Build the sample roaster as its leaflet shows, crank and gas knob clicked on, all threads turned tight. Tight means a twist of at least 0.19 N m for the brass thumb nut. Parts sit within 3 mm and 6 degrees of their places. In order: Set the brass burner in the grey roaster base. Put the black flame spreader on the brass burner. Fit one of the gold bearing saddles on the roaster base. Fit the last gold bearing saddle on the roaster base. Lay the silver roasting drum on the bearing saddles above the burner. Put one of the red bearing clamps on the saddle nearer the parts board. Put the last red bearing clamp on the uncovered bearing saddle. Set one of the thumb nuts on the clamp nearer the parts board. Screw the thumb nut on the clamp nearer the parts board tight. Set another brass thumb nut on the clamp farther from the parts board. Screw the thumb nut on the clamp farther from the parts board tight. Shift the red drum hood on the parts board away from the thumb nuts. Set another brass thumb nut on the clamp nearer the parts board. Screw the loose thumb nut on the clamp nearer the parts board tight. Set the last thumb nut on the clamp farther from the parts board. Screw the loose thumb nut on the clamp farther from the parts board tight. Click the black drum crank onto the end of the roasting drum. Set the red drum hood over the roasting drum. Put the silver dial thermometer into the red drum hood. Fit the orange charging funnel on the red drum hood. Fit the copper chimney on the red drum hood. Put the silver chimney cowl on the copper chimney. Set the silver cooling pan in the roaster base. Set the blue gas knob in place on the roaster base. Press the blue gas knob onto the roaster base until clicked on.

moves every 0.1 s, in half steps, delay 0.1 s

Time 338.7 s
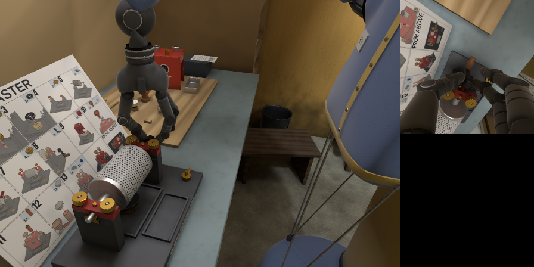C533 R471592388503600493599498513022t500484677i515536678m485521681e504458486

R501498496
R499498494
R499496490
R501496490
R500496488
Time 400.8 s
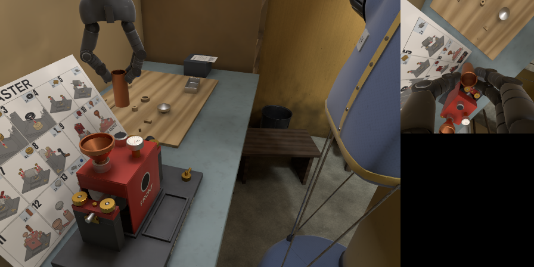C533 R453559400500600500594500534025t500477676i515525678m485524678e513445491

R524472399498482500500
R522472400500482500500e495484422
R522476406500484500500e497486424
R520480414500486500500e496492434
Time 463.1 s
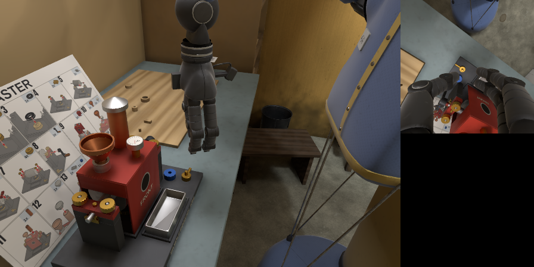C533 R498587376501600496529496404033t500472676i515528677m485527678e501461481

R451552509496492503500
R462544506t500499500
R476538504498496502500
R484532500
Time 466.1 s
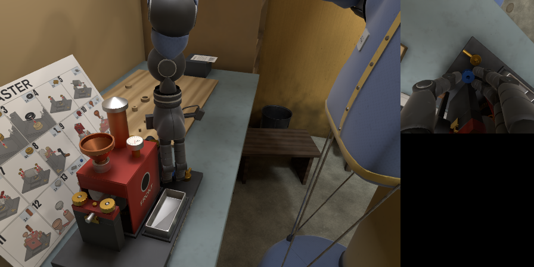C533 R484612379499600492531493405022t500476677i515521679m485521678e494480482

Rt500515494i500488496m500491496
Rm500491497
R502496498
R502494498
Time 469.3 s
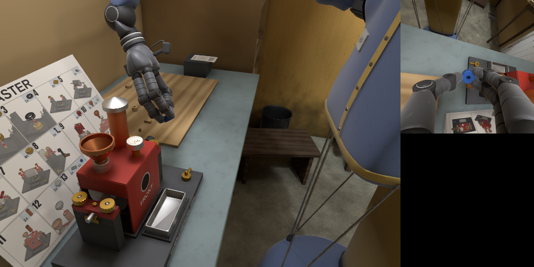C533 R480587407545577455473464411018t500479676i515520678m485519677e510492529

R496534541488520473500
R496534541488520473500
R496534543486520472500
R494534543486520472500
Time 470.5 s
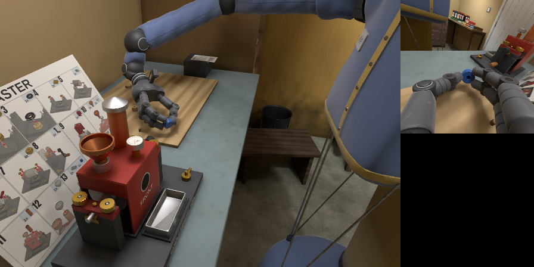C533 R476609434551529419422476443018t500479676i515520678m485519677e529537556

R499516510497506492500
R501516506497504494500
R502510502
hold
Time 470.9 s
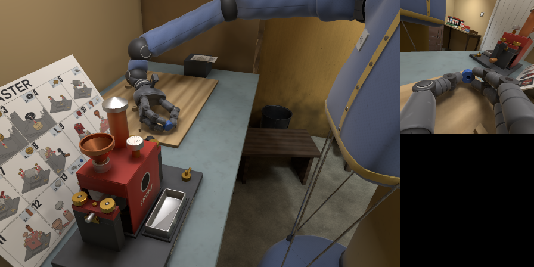C533 R476613436549523416418480447018t500479676i515520678m485519677e532544557

hold
hold
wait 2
R502500498
R502502498
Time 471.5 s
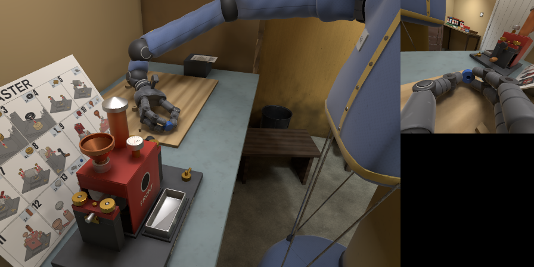C533 R476613436549523416418480447018t500479676i515520678m485519677e532545557

R502504498
R502504498
R502502498
R502502498
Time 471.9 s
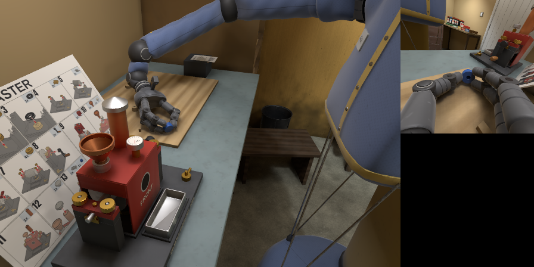C533 R476614436549523416418480447018t500479676i515520678m485519677e532545557

hold
hold
R502498498
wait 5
Rt500507498i500493498m500495499
Rt500499500i500499500m500499500
Rt500499500i500501500m500501500
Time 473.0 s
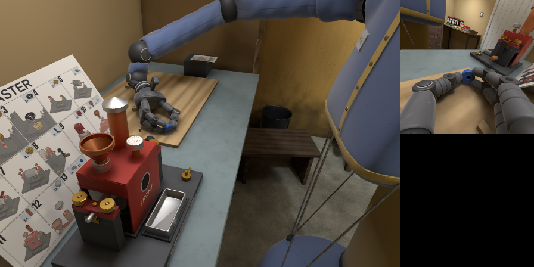C533 R476614436549523416418479447019t500478676i515520678m485519677e532545557

Rt500498500i500503500m500503500
Rt500497500i500504500m500504500
Rt500493500i500509500m500508500
Ri500507500m500509500
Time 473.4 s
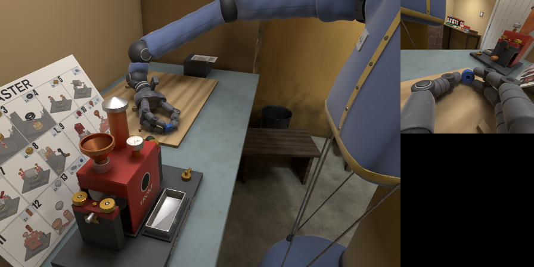C533 R476614436549523416418479447025t500475677i515523679m485522678e532545557

Rt500497500m500509500
Rt500499500m500504500
Rm500500501
Rm500498500
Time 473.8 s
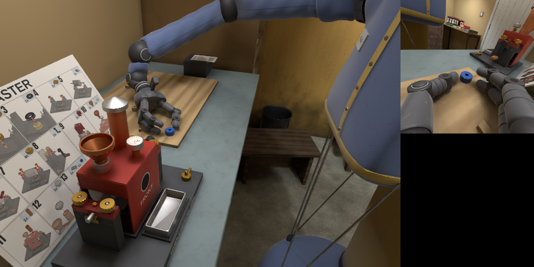C533 R476614436549523416418480447038t500469677i515529679m485531678e532545557

hold
R500496500m500499500
R498494502
R497492507
R494488511
R492484513
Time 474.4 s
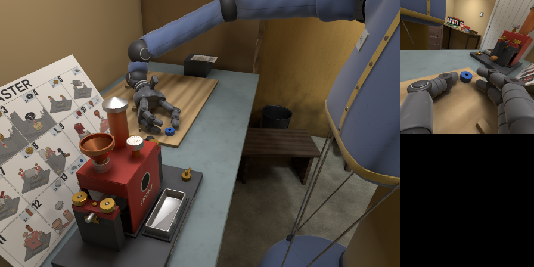C533 R475613438549523416418480447038t500469677i515530679m485530678e531543557

R492480515
R492478515
R494474511
R497476507
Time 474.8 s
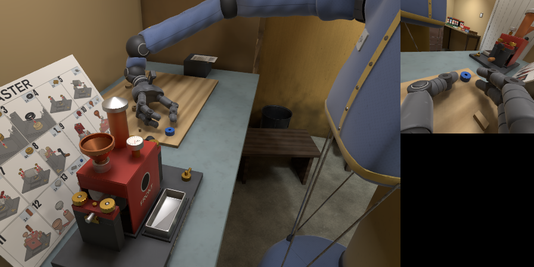C533 R473610441549523416418479447038t500469677i515530679m485530678e531541558

R500480502
R500484498
R502486498
R502490498
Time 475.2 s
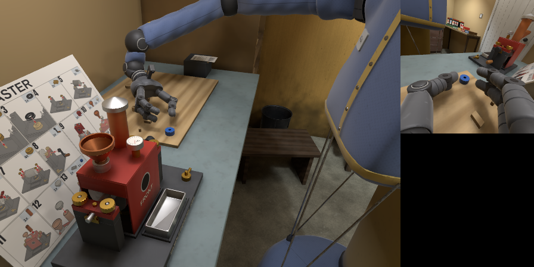C533 R472606442549523416418480447038t500469677i515530679m485530678e532539558

hold
hold
hold
R509504491503500508500
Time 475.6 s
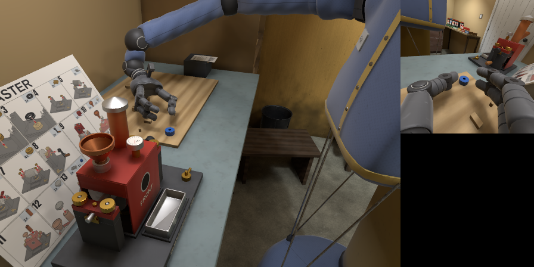C533 R472605442549523416418480447038t500469677i515530679m485530678e532538558

R513512482506498513500
R519520477509498519500
R520524473511498521500
R519520475508498515500
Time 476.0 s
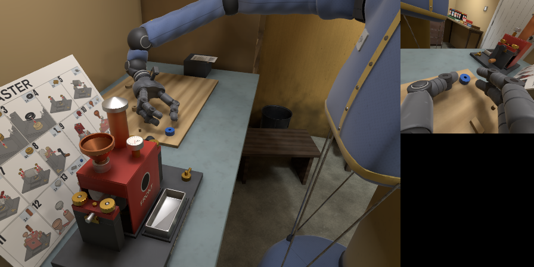C533 R475610438546534418421473444038t500469677i515530679m485530678e533538560

R513514478505500509500
R510512482
R510508486
R508506489
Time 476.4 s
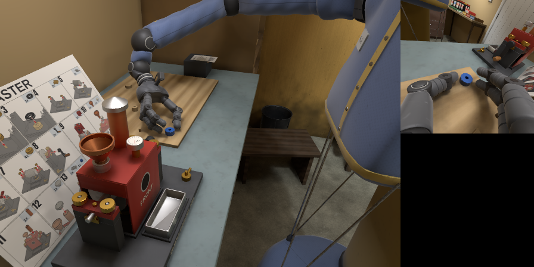C533 R477613435545537419423471444038t500469677i515530679m485530678e534539560

R505502491
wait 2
R502500498
Rt500499500
Rt500503500i500496499m500496500
R502498498t500504499m500497499
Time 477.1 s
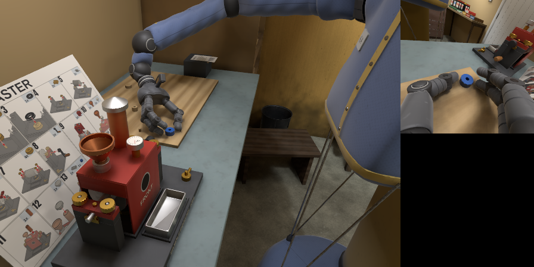C533 R478614433545537419423471444037t500470676i515529679m485529678e534540560

Rt500510498i500491498m500493498
Rt500515495i500487496m500488496
Rt500515495i500487496m500488497
R502498498502500500500t500494503i500505502m500503502
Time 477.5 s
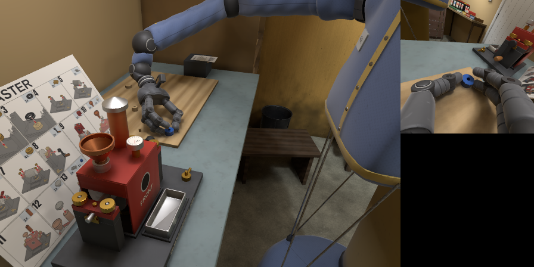C533 R478614433545537419423471444017t500481674i515516675m485524677e534541560

R502498498504500497500t500490504
Rt500489503
Rt500496501
Rt500500499
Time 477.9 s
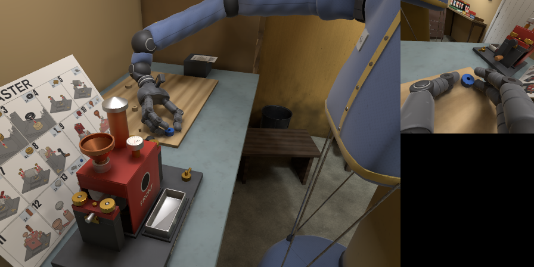C533 R478614433545538419422473443031t500472677i515525678m485526678e533540559

hold
Rt500502500i500508500m500493501
Rt500509500m500494501
Rt500509500i500508500m500493500
Rt500508500i500506500m500492499
Rt500510499m500491499
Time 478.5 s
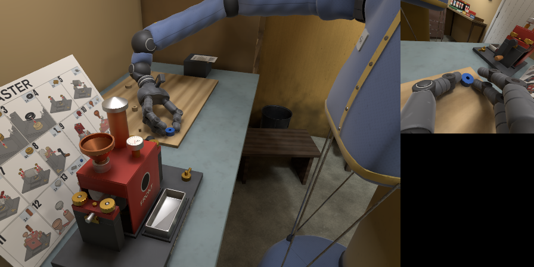C533 R478614433545538419422473443027t500478677i515533678m485522680e533540559

Rt500511498m500491498
Rt500513497
Rt500513496
Rt500512495
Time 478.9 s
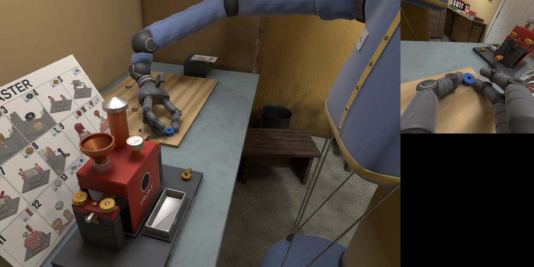C533 R478614433545538419422473443026t500482678i515536678m485524681e533540559

Rt500510494
hold
hold
hold
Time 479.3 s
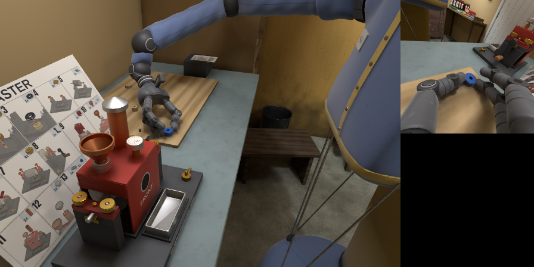C533 R478614433545538419422473443024t500486675i515536678m485527682e533540559

hold
R502494498
R502490498
R500488498
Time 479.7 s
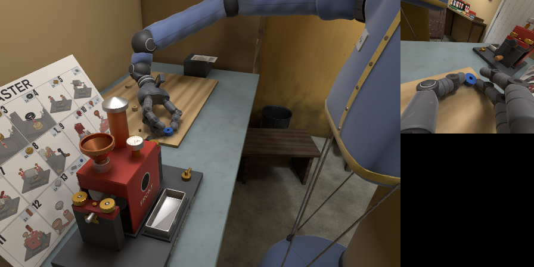C533 R478614433545538419422473443024t500486675i515536678m485527682e533540559

R502488498
R502488498500500498500e496488499
R502492498e492492497
hold
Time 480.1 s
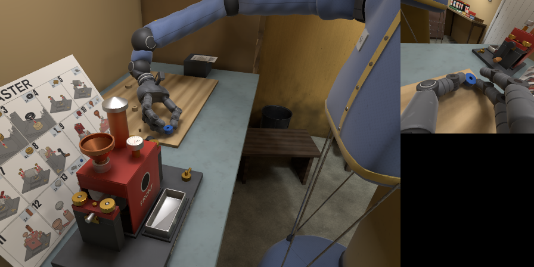C533 R478612433546538419422473443024t500486675i515536678m485527682e533539560

hold
hold
R496492501505496507500
R491488505508492515500
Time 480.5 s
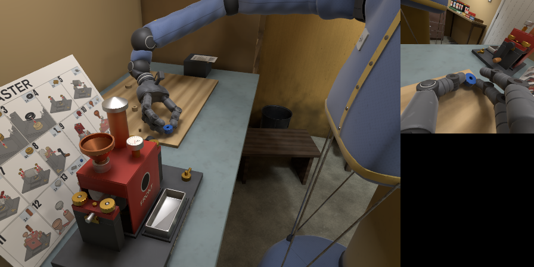C533 R477611434546539420423473442024t500486675i515536678m485527682e532537559

R483482509511486521500
R479482511516484526500
R476480514519482530500
R478482513519482530500
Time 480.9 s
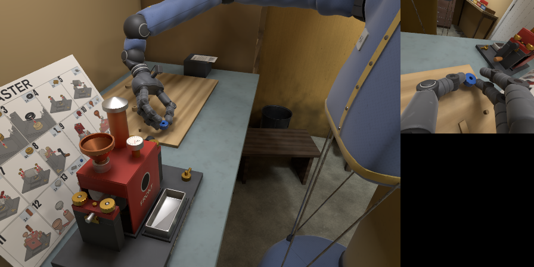C533 R474609436546553428434467433024t500486675i515536678m485527682e528527556

R476484514519482530500
R478490513519482530500e478428471
R478492513519482530500
R477494511519482530500
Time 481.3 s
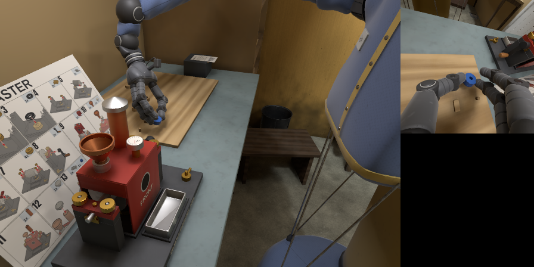C533 R468607440541571442451463421024t500486675i515536678m485527682e523511551

R479494511519482530500
R478494513519482530500
R478494513517482532500
R479496511517482530500
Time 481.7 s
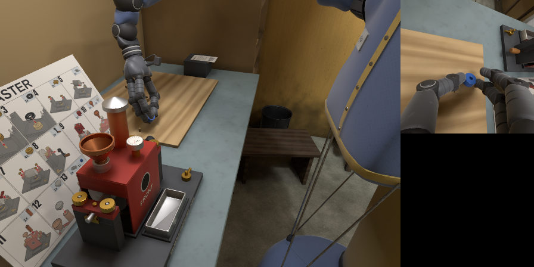C533 R463607443530585457470465411024t500486675i515536678m485527682e521499547

R480496513519482530500e498454484
R480498513519482530500
R479502511519482530500
R479508511517482530500
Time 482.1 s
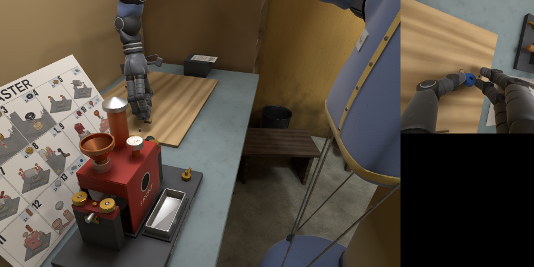C533 R457607447515595472490473404024t500486675i515536678m485527682e521490543

R481510511514486526500
R485508510513488522500
R489508508511490519500
R495506505508492513500
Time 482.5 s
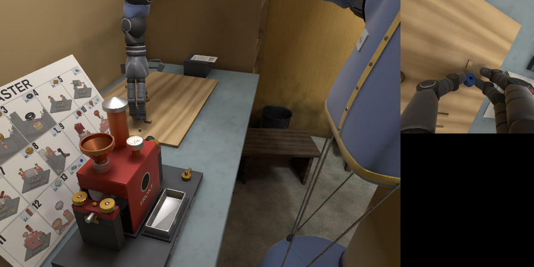C533 R453610450500598482504482402024t500486675i515536678m485527682e520486542

R498502502505496507500
R500498498
hold
hold
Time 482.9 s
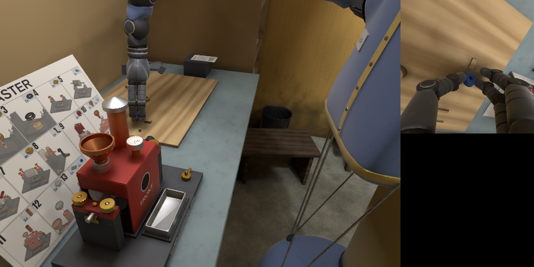C533 R452611451496599485508486401024t500486675i515536678m485527682e520485541

hold
R506500499
R512500498e503500504
R514500498e503500504
R512498496e503502506
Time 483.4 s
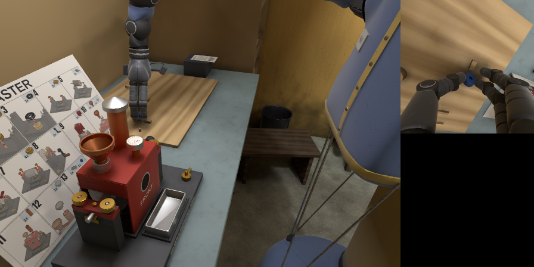C533 R453611451496599485508486401024t500486675i515536678m485527682e521485541

R512500496
R514498496
R514498496
R513498494
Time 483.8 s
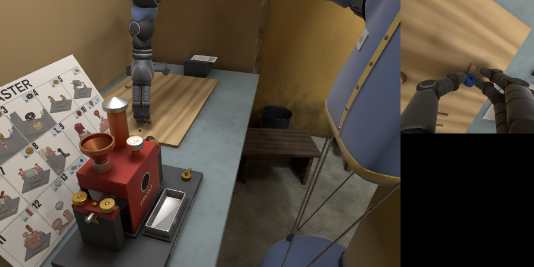C533 R456611450495599485508486401024t500486675i515536678m485527682e521485542

R513498494
R511498494
R511500494
R513500494
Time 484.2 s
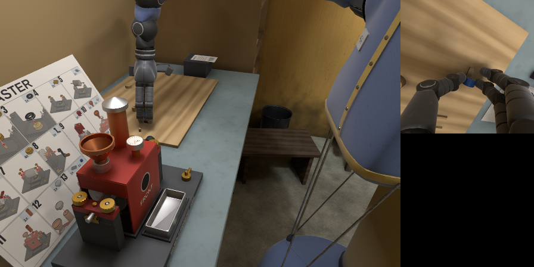C533 R458612449496599485508486401024t500486675i515536678m485527682e522485543

R514500496
R514498496
R513498494
R513500494
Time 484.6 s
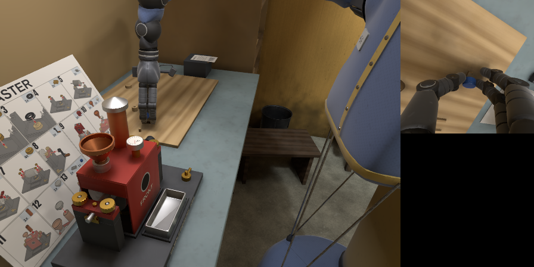C533 R461612449495599485508486401024t500486675i515536678m485527682e522485544

R513500494
R511500494
R512500496
R514498496
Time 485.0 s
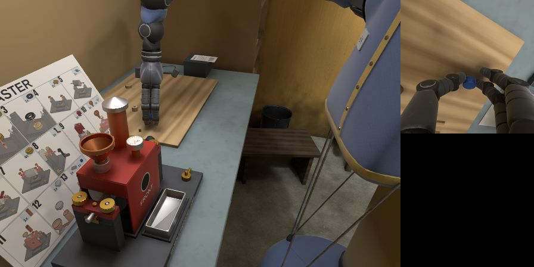C533 R463612448496599485508486401024t500486675i515536678m485527682e522486544

R514498496e502498502
R511498494
R511498494
R513498494
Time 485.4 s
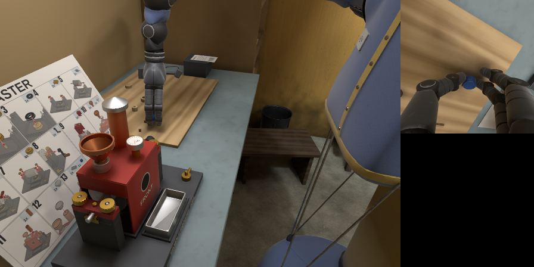C533 R465613447496599485508486401024t500486675i515536678m485527682e523485544

R514498496
R512496496
R511496494
R513498494
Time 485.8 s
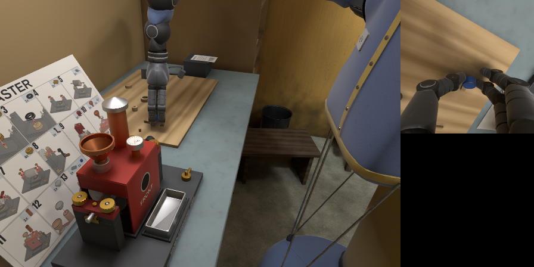C533 R468612447495599485508486401024t500486675i515536678m485527682e523485545

R513498494
R511498494
R512498496
R514498496
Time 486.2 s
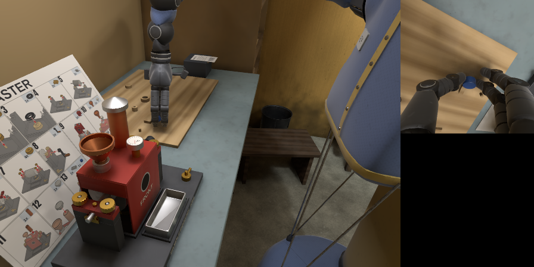C533 R470613446496599485508486401024t500486675i515536678m485527682e523485545

R513496494
R511496494
hold
hold
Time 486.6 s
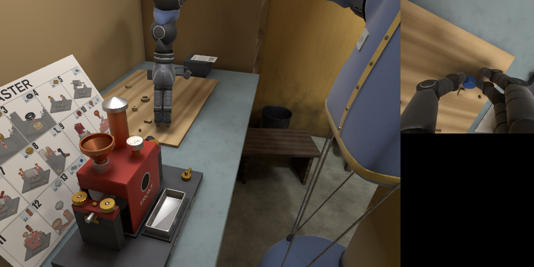C533 R472612445496599485508486401024t500486675i515536678m485527682e524486546

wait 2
R502500498
R502502498
R502502498
R502502498
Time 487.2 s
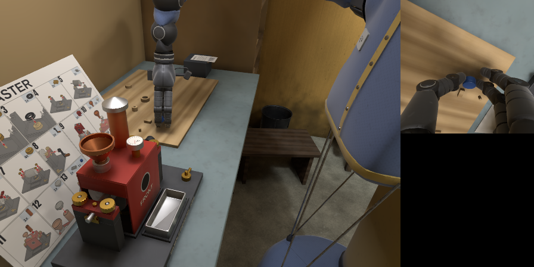C533 R472613446496599485508486401024t500486675i515536678m485527682e524486546

hold
hold
hold
Rt500498501m500491498
Rt500499500m500498500
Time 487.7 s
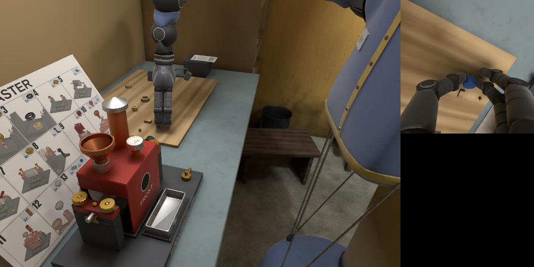C533 R472614446496599485508486401024t500486675i515536678m485527682e524486546

Ri500501500m500502500
Rt500500499i500503500m500503500
Rt500498499i500505500m500504499
Rt500491500i500507500m500507498
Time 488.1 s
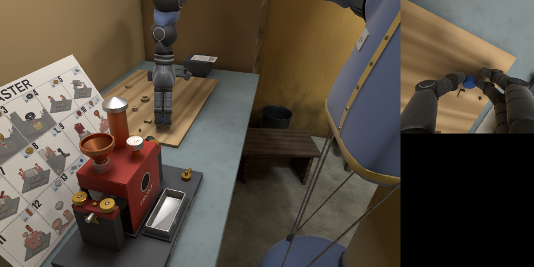C533 R472614446496599485508486401028t500483675i515538678m485530682e524486546

Rt500485501i500507500m500508497
Rt500487502i500502500m500503498
Rt500489502i500498500m500499498
Rt500490502i500495500m500497499
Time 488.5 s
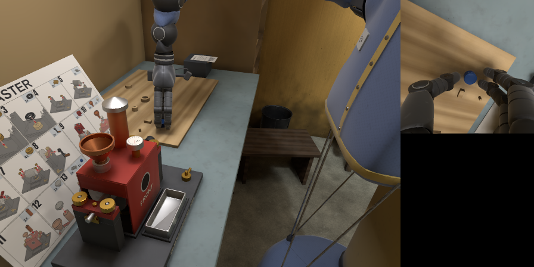C533 R472613445496599485508486401045t500472675i515544678m485536679e524486546

Rt500491502i500494500
Rt500491502i500493500
Ri500493500
Rt500492502
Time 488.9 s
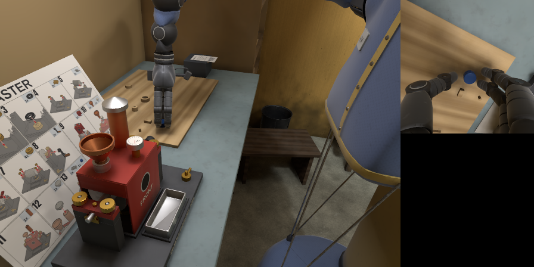C533 R472613445496599485508486401045t500467676i515537678m485533678e523486545

hold
R502498500t500492502
R502496500
R502492500t500494501
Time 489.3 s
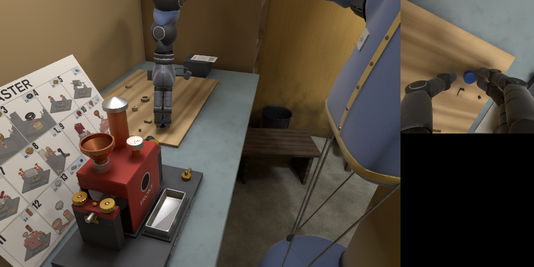C533 R472613445496599486508486401046t500465677i515533678m485533678e524486545

R500486500e507492505
R500480500t500502499
R500480498t500506499
R500482498
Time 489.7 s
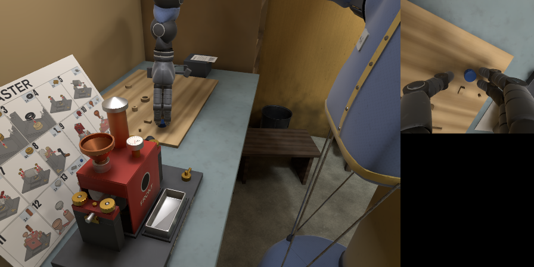C533 R472610446496599485508486401051t500460678i515533678m485533678e525484546

R500488498
hold
R502496498
hold
hold
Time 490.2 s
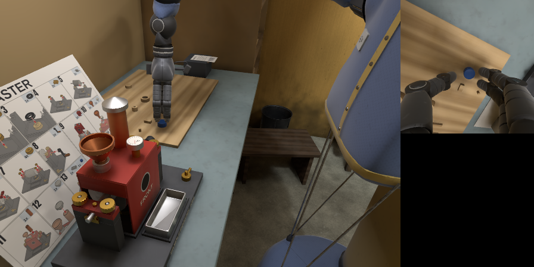C533 R472608446496599485508485401045t500465677i515533678m485533678e525483546

R499502494508496499500
R496508488514492496500
R496512484515492494500
R498514488516492496500
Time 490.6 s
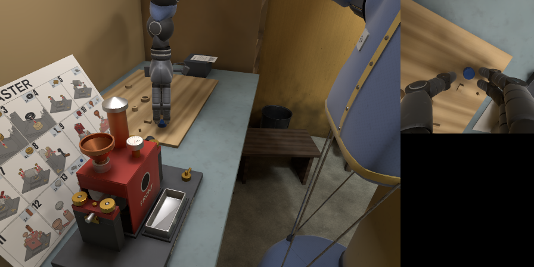C533 R471610444499600492512493401045t500465677i515533678m485533678e519481538

R499514492510494499500
R501512496504498499500
R502510500
R502508498
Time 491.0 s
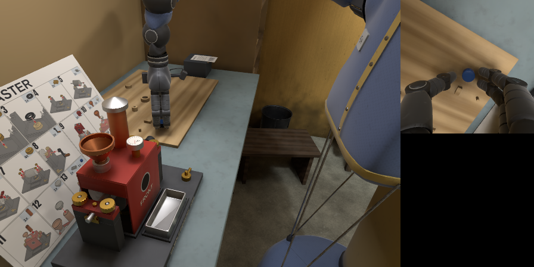C533 R471613444500600497514497401045t500465677i515533678m485533678e516482534

Re497500494
Rt500501500
hold
hold
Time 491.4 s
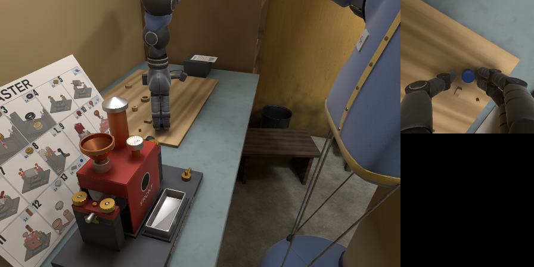C533 R471614443500600497514497401045t500465677i515533678m485533678e515481533

Rt500505500i500495500m500495500
Rt500506500m500494500
Rt500506500i500494500m500494500
Rt500506500i500494500m500494500
Rt500506500i500495500m500494500
